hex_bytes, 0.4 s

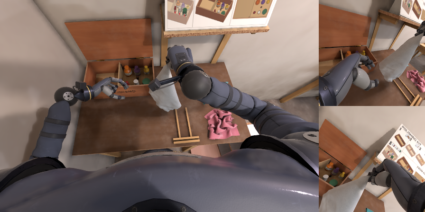R 44 400 360, -8 88 47, -16 -47 87, 0, tips 16 45 125, 25 50 126, 6 50 125, -10 42 56, -22 41 51. L -168 535 313, 78 62 -9, -12 0 -99, 41, tips 15 -19 124, 24 -75 126, 6 -75 125, -10 -40 66, -21 -39 59. Base. Head -6 66. Camera 782, 0 91 41, 100 0 0

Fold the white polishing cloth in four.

800800800800800800FFF800800800800800800800800800800800800800800800800800800800800800931800800800800800800800800800800800800800800800800800800800800
